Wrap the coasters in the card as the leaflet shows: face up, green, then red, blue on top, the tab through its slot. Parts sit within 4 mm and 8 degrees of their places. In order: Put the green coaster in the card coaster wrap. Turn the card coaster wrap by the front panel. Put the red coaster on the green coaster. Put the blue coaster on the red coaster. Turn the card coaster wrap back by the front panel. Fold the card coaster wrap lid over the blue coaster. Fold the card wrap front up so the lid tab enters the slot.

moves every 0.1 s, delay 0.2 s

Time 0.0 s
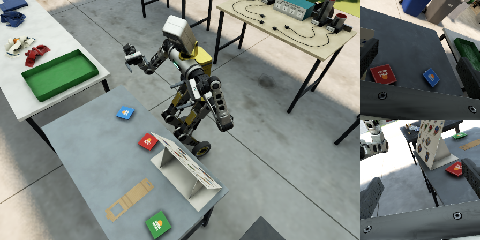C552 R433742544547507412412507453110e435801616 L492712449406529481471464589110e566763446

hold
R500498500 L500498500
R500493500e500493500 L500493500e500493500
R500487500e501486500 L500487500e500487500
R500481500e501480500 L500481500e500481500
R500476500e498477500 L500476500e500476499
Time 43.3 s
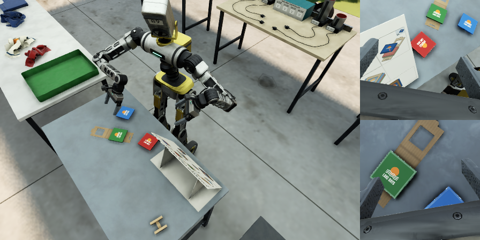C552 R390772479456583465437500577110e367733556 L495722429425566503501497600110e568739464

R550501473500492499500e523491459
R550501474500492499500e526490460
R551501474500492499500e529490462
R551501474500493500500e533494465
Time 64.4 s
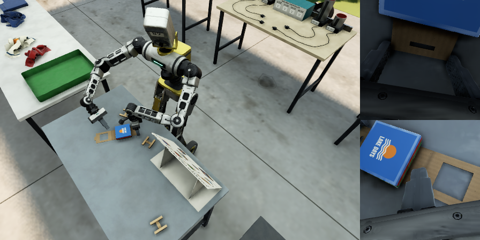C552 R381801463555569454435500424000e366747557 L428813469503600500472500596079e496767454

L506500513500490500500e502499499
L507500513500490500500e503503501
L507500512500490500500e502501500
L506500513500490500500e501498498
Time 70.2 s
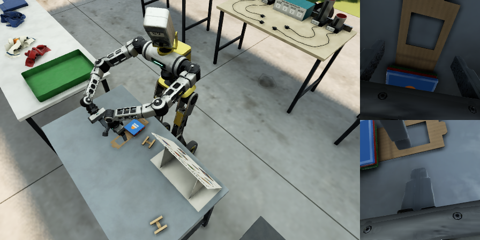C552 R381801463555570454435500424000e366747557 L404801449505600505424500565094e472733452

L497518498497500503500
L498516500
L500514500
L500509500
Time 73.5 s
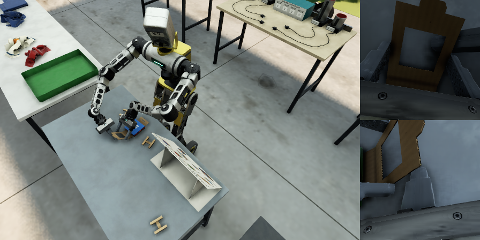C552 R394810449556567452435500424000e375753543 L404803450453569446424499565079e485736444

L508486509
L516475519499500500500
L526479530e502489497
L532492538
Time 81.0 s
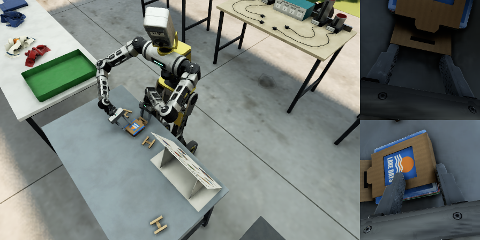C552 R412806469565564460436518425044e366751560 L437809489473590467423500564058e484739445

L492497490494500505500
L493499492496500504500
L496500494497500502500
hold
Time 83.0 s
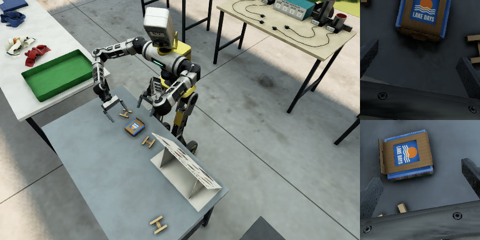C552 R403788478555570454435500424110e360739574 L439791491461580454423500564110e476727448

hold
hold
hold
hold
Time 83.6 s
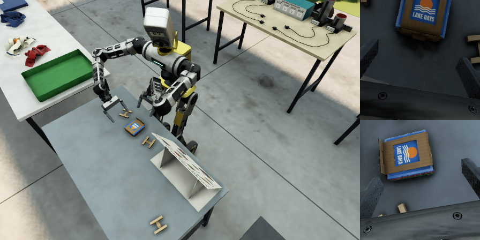C552 R403788478555570454435500424110e360739574 L439791491461580454423500564110e476727448

done
